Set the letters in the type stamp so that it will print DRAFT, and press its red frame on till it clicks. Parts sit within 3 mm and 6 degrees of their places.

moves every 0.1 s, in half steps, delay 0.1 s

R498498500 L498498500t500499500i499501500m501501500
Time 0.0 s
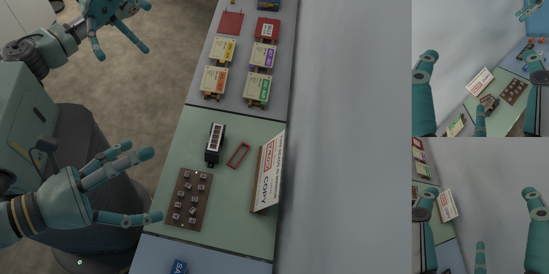C559 R470609297586520548552468421142t500418647i571541647m429541647e383607211 L455609380569526433431496428142t500582647i571459647m429459647e430642467

L505506495501500508500t500491500i492505500m508505500
L518518487505500522500t500488500i490506500m510506500
L539540474509498539500t500489500i490505500m510505500
L557562462513498553500t500492500i490505500m510505500
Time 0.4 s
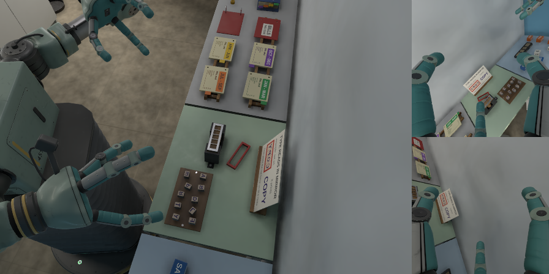C559 R470609297586520548552468421142t500418647i571541647m429541647e383607211 L457611379567532433432493428127t500572647i562464647m438464647e430642466

L572586454514496561500t500494500i490505500m510505500
L578604449515498563500t500495500i491506500m509506500
L578618449514496561500t500495500i491506500m509506500e550534441
L574624451514498557500t500493500i490506500m510506500
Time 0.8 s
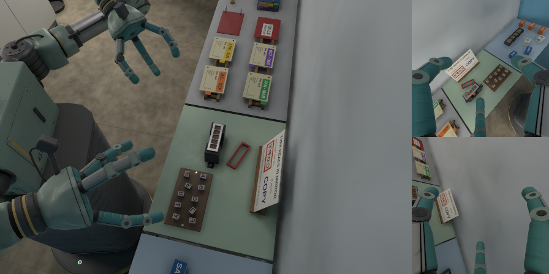C559 R471609297586520548552468421142t500418647i571541647m429541647e383607211 L469627371552558438438476425104t500564647i551471647m449471647e437641459

L571628456513498553500t500492500i490506500m510506500
L567632458513498549500t500491500i490506500m510506500
L563636461510498545500t500492500i490506500m510506500
L560638464510496541500t500492500i489506500m511506500
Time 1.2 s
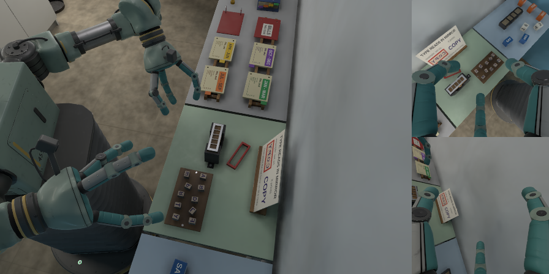C559 R471609297586520548552468421142t500418647i571541647m429541647e382607211 L481650364531576444448464422080t500554647i539478647m461478647e444648449

L556640466509496539500t500492500i489506500m511506500e525564444
L550642467509498537500t500489500i489506500m511506500
L546646469509498537500t500488500i495503500m505503500
L543648472509498535500t500487500i495503500m505503500
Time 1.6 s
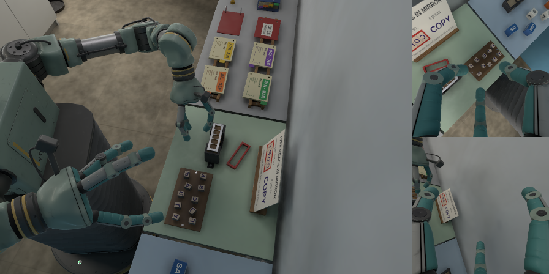C559 R471609297586520548552468421142t500418647i571541647m429541647e382607211 L490674357513585448459457419053t500542647i526485647m474485647e449658440

L539648474509498533500t500487500i496502500m504502500
L535648477508498531500t500495498i492504497m508504497e513556432
L530644480508498529500t500483493i477513488m523513488
R496496503 L524636483506498525500t500494498i493504497m507504497
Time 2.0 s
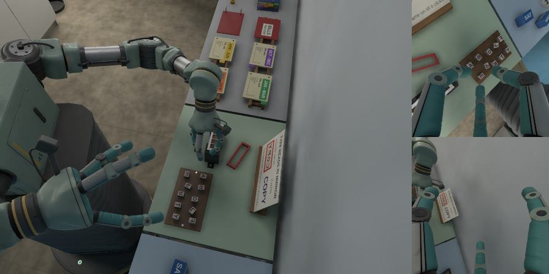C559 R471609297586520548552468421142t500418647i571541647m429541647e382607211 L496700353495588453469454417033t500529646i519489645m481489645e451667430

L514614488504498518500t500485495i486509492m514509492
L507586491t500505504i513493506m487493506
L501552496
L498524498500500500500
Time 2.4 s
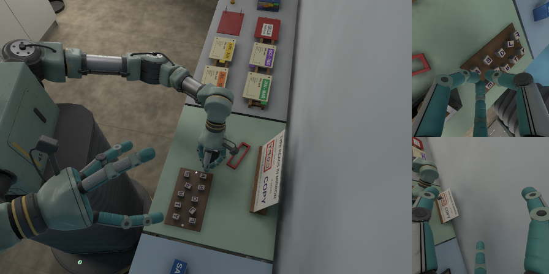C559 R471609297586520548552468421142t500418647i571541647m429541647e382607211 L499719350486588455474453416017t500520644i513493643m487493643e452674421

hold
hold
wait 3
L496494503
hold
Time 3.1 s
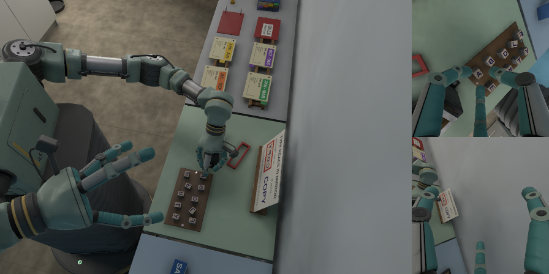C559 R471609297586520548552468421142t500418647i571541647m429541647e382607211 L499721350486588455474453416034t500525647i522488646m478488646e452676420

hold
L496496503
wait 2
Lt500492500i501499500m499499500
Lt500476494
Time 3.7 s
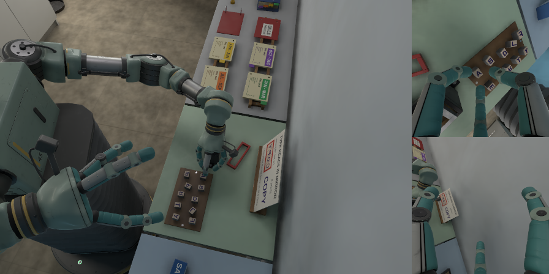C559 R471609297586520548552468421142t500418647i571541647m429541647e382607211 L499721350486588455474453416034t500525647i522488646m478488646e452676421

Lt500468483
Lt500466472
Lt500472471
Lt500480476
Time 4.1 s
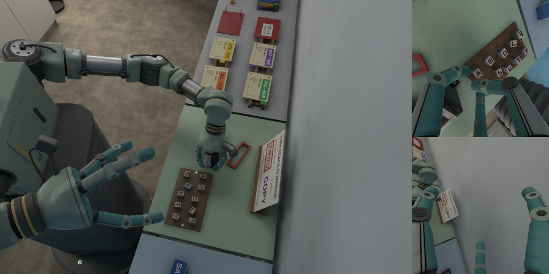C559 R470609297586520548552468421142t500418647i571541647m429541647e382607211 L499721350486588455474453416028t500487625i523487646m477487646e452676421

Lt500489485
Lt500496489
hold
Lt500500495
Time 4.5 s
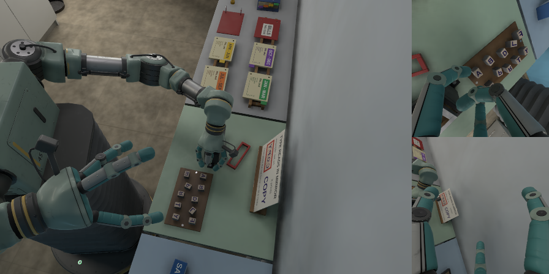C559 R470609297586520548552468421142t500418647i571541647m429541647e382607211 L499721350486588455474453416038t500472604i523487646m477487646e452676421

hold
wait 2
L489502495
L482508488
L475514483500498500500t500500501
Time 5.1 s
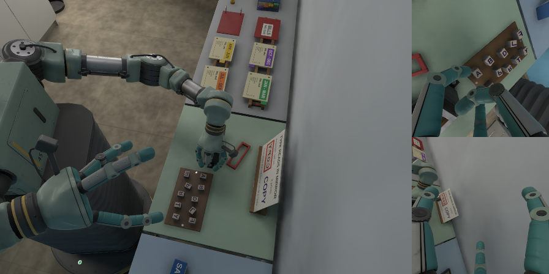C559 R471609297586520548552468421142t500418647i571541647m429541647e382607211 L498721350486588455475453416038t500472600i523487646m477487646e452676421

L475520483
L480524489500496500500t500500501
L487528494t500500501
L492530497t500500501
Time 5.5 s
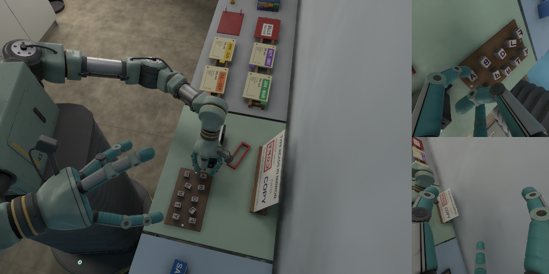C559 R470609297586520548552468421142t500418647i571541647m429541647e382607211 L495725347487588455476453415038t500472601i523487646m477487646e450679421

L494530499t500500501
L496524501
L498518502
L498510502
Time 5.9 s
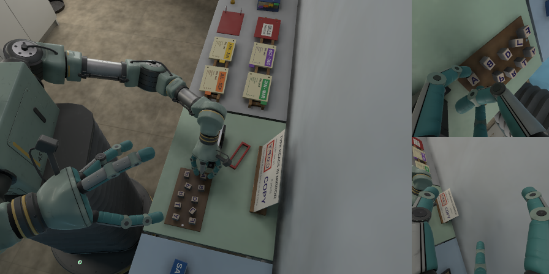C559 R471609297586520548552468421142t500418647i571541647m429541647e382607211 L494730347487588455476453415038t500472602i523487646m477487646e449683420

hold
hold
hold
Li494504500m506504500
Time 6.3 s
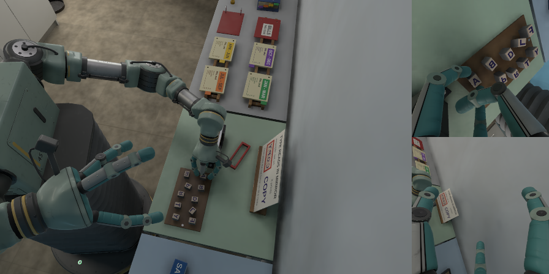C559 R470609297586520548552468421142t500418647i571541647m429541647e382607211 L494731347487588455476453415038t500472602i523487646m477487646e449683420

hold
hold
hold
Li497501500m503501500
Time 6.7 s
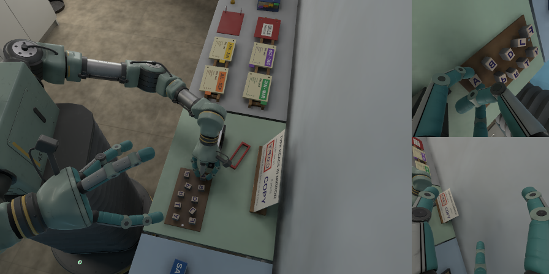C559 R470609297586520548552468421142t500418647i571541647m429541647e382607211 L494731347487588455476453415030t500472602i518490647m482490647e449683420

Li496501500m504501500
Li494501500m505501500
Li494500499m506500499
Li493500498m507500498
Li493500496m507500496
hold
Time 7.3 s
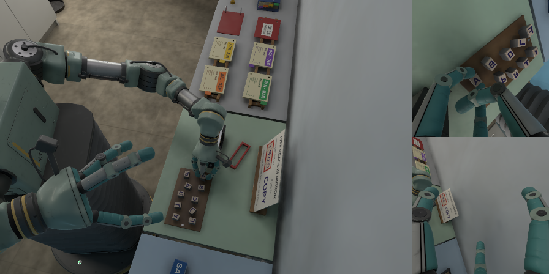C559 R470609297586520548552468421142t500418647i571541647m429541647e382607211 L494731347487588455476453415029t500472602i517491648m483491648e449683420

hold
hold
hold
L499476504e504494497
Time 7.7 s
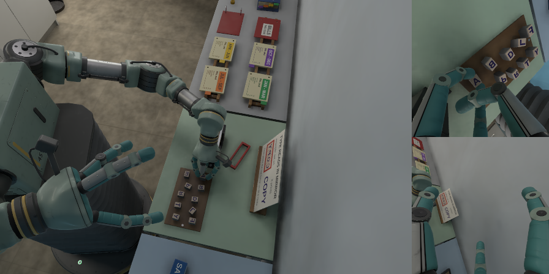C559 R471609297586520548552468421142t500418647i571541647m429541647e382607211 L494731347487588455476453415029t500472602i517490646m483490646e449683420

L499452508e506482503
L504424518503498495500
L509410533505498493500
L516402554509498489500
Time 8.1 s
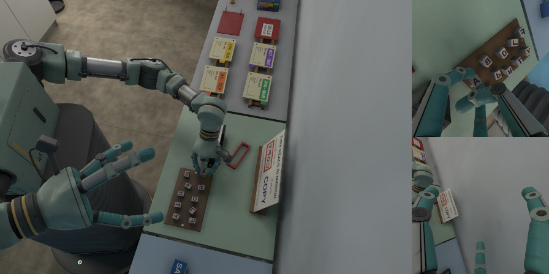C559 R471609297586520548552468421142t500418647i571541647m429541647e382607211 L495724348488589456476454414029t500472602i517490646m483490646e450681421

L523406576511498488500
L529416593512496486500
L535432604512496486500
L533452605512496484500e489458554
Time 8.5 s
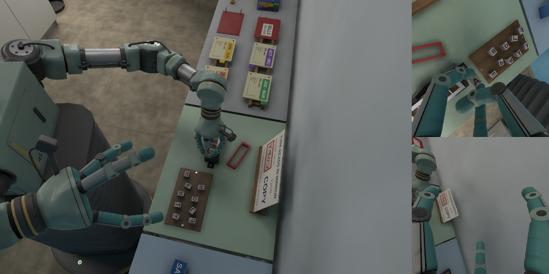C559 R470609297586520548552468421142t500418647i571541647m429541647e382607211 L500709361496592461475461411029t500472602i517490646m483490646e451670429

L532470599512498484500e486474546
L522496574511498488500e488490532
L515512548507498493500
L505516524
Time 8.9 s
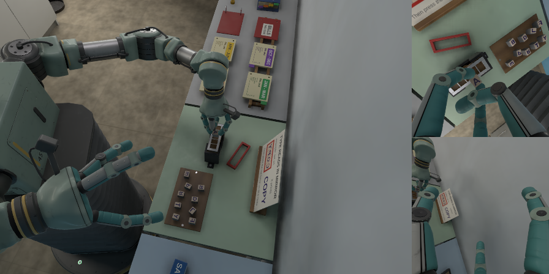C559 R470609297586520548552468421142t500418647i571541647m429541647e382607211 L505705376504594467473469409029t500472602i517490646m483490646e449664438

L501508510502500498500
hold
hold
hold
hold
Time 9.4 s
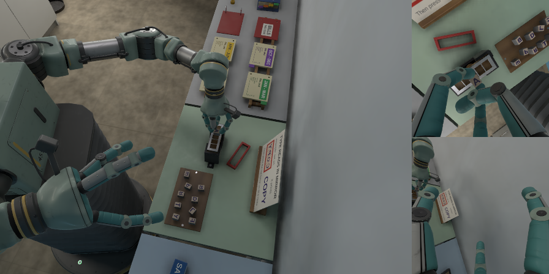C559 R470609297586520548552468421142t500418647i571541647m429541647e382607211 L506707378505595468473471408029t500472602i517490646m483490646e448664439

L492500503500498500500
L488504504500496500500
L490512503
L494518503
L496520501
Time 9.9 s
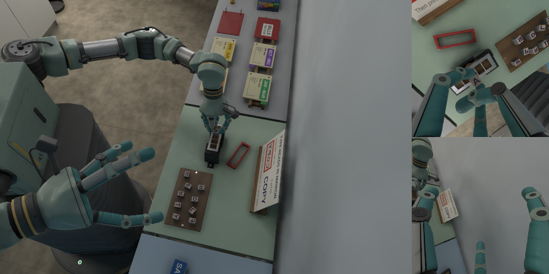C559 R470609297586520548552468421142t500418647i571541647m429541647e382607211 L505707378505595468474471408029t500472602i517490646m483490646e447665440

L498518500
L498514500
L498512500500498498500
L496508501
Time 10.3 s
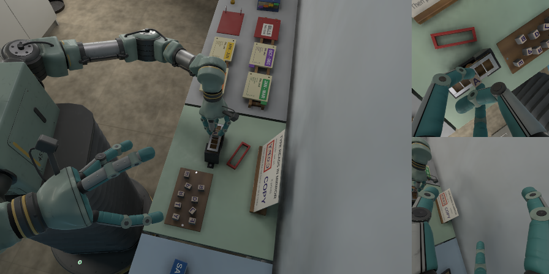C559 R471609297586520548552468421142t500418647i571541647m429541647e382607211 L505711378505595468475471408029t500472602i517490646m483490646e447667440

L494504499
L492500499
L492500499
L496502503497500505500
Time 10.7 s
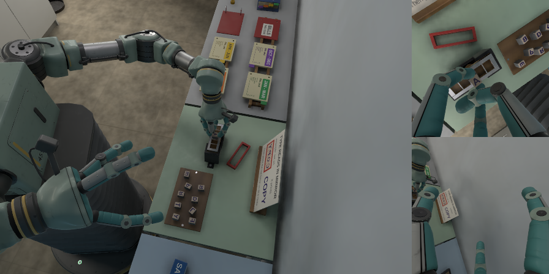C559 R470609297586520548552468421142t500418647i571541647m429541647e382607211 L504712378506595468475471408029t500472602i517490646m483490646e447669441

L501504504491500509500
L505504507486500516500
L505504507484500518500
L503502508488500514500
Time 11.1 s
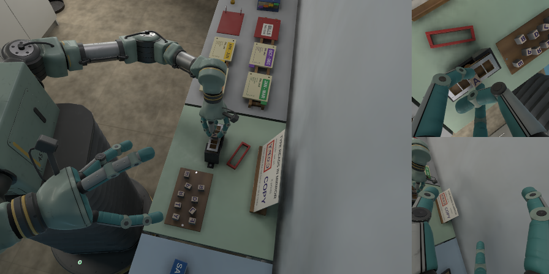C559 R470609297586520548552468421142t500418647i571541647m429541647e382607211 L504713378502594465476466409029t500472602i517490646m483490646e447669440

L501500504
hold
hold
hold
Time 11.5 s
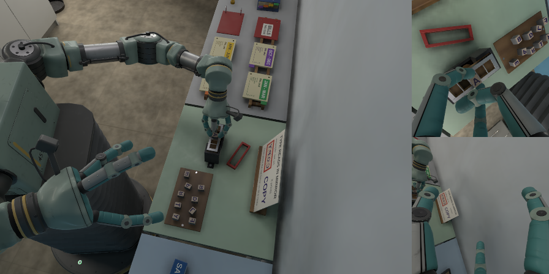C559 R471609297586520548552468421142t500418647i571541647m429541647e382607211 L505714379496592460479460411029t500472602i517490646m483490646e447669439

hold
hold
hold
L498500502
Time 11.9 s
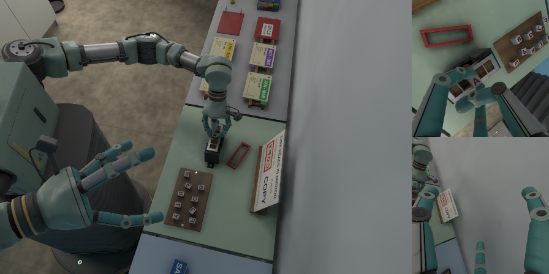C559 R470609297586520548552468421142t500418647i571541647m429541647e382607211 L505714379497592460479460411029t500472602i517490646m483490646e447669439

hold
hold
hold
Li506497500m492495500
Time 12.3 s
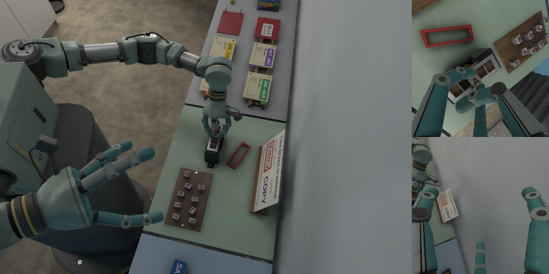C559 R470609297586520548552468421142t500418647i571541647m429541647e382607211 L505714379497592460479460411029t500472602i517490646m483490646e447669439

Li510494500m488493499
Li513492499m488493498
Li505497500m494497500
Li499501500m501501501
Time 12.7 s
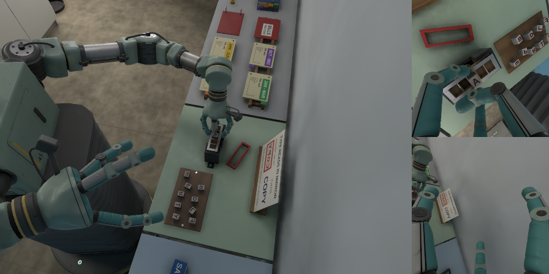C559 R471609297586520548552468421142t500418647i571541647m429541647e382607211 L505714379496592460479460411044t500472602i527484646m473484644e447670439

Li496503501m504503502
Li496502500
Li498501500
Lm502501500
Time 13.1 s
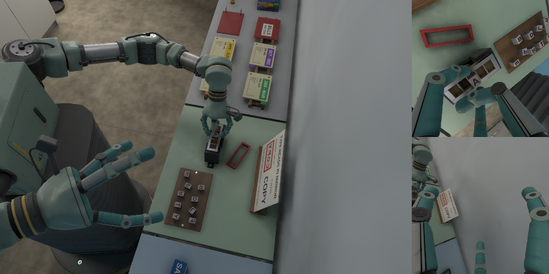C559 R470609297586520548552468421142t500418647i571541647m429541647e382607211 L505714379497592460479460411039t500472602i524486646m476486646e447670439

hold
hold
hold
L494476497
L488456486
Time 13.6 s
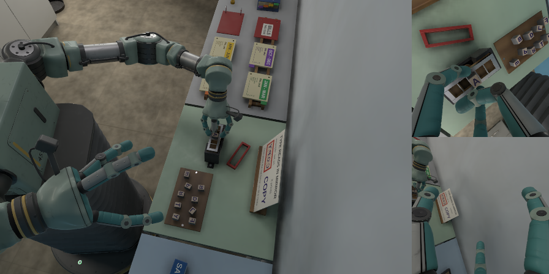C559 R470609297586520548552468421142t500418647i571541647m429541647e382607211 L505714379497592460479460411039t500472602i524487646m477487646e447670439

L472448461498502502500
L456458433497502505500
L443480407495502505500e510520466
L435498394495500505500e508538456
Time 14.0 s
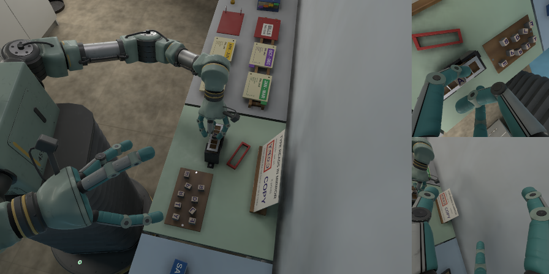C559 R470609297586520548552468421142t500418647i571541647m429541647e382607211 L501707371495591459479459411038t500472602i524487646m477487646e448667438

L430516388495500505500
L430526388495500505500
L430538390495502505500
L433546394497502505500
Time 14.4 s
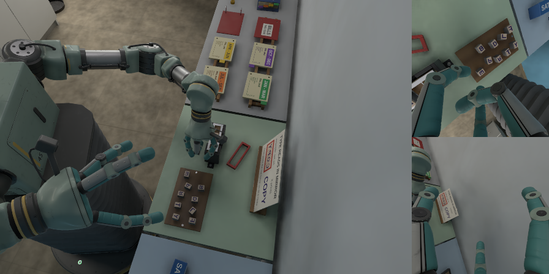C559 R471609297586520548552468421142t500418647i571541647m429541647e382607211 L489710352493590457480456413039t500472602i524487646m477487646e449674431

L439556406497502505500
L447560421497500505500
L462556445496500503500e486554459
L475546467
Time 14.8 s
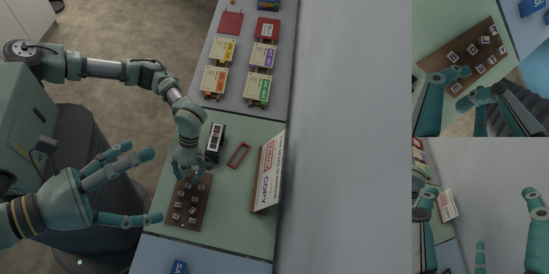C559 R470609297586520548552468421142t500418647i571541647m429541647e382607211 L480720336490589455481454413038t500472602i524487646m477487646e449682421

L486528486
hold
hold
hold
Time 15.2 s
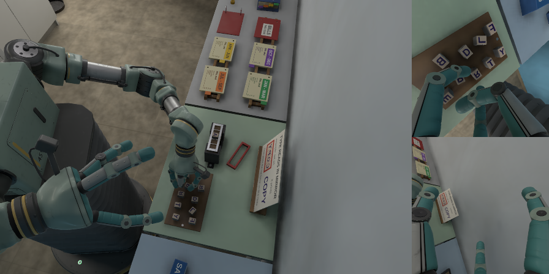C559 R470609297586520548552468421142t500418647i571541647m429541647e382607211 L477725333489588454480453414039t500472602i524487646m477487646e447688418

hold
L495502495
L490504489
L488510486
